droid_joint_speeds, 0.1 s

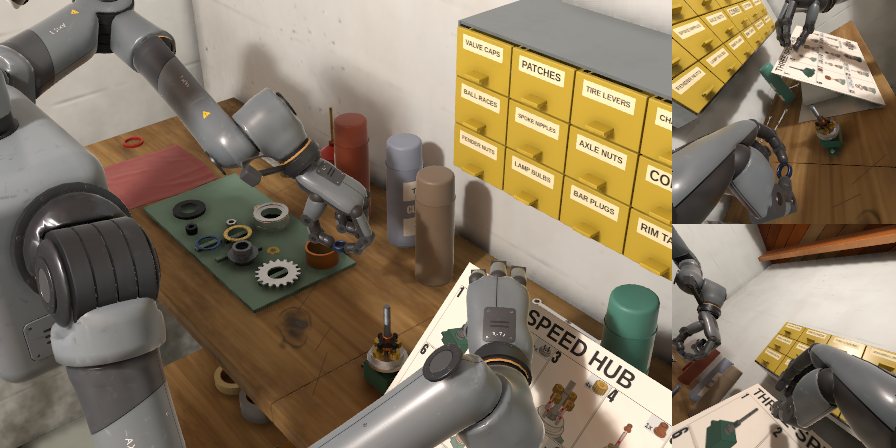R joints -10 22 41 120 109 -71 -56, 472 -359 1131, 62 55 -56, 40 39 83, 12, tips 17 32 124, 25 61 124, 6 61 124, -14 61 121. L joints 86 53 -93 125 53 -44 53, 474 -63 1055, 1 0 -100, -58 81 0, 8, tips 17 -28 108, 25 -62 109, 6 -44 69, -13 -41 61. Torso joints 751. Base. Camera -139 -918 1780, 48 68 -54, 80 -60 -5

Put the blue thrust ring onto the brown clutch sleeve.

[0.06, 0.13, 0.08, 0.15, 0.00, 0.05, 0.29, 0.87, 0.000, 0.000, 0.000, 0.000, 0.000, 0.000, 0.000, 0.000, 0.000, 0.000, 0.000, 0.000, 0.46, -0.58, 0.15, -0.24, 0.36, -0.28, 0.28, 0.94, 0.000, 0.000, 0.000, 0.000, 0.000, 0.000, 0.000, 0.000, 0.000, 0.000, 0.000, 0.000, -0.107, 0.000, 0.000, 0.00]
